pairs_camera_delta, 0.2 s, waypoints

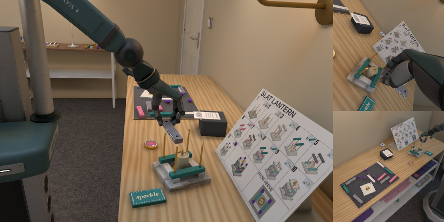R 1 31 791, -2 94 33, 95 -8 31, 17, tips 15 30 124, 21 61 125, 4 62 125. Base. Camera 545, 5 -92 -39

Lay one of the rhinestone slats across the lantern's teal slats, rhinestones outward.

position x=-2 y=-5 z=+21 rotation rx=-0.1 ry=-2.3 rz=-1.1 grip=-15 thumb thumb_x=+1 thumb_y=+17 thumb_z=-5 index index_x=-1 index_y=-11 index_z=-4 middle middle_x=+0 middle_y=-5 middle_z=-2 | base forward=+0 left=+0 turn_left=+0.0
